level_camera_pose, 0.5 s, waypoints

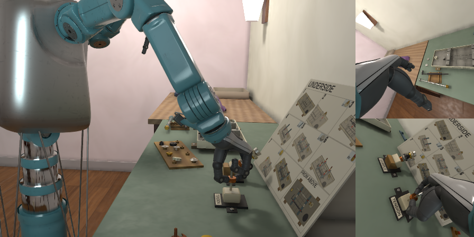R 131 284 688, 0 100 0, 90 0 44, 7, tips 18 31 106, 18 61 108, 6 45 63. L -95 -16 1360, 0 100 0, -72 0 -70, 96, tips 15 12 123, 21 -106 124, 4 -106 125. Base. Camera 332, 0 19 98, 100 -2 0
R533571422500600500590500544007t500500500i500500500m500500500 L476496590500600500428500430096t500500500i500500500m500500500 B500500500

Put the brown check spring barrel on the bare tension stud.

R533577422500600500590500544000t500504498i501494498
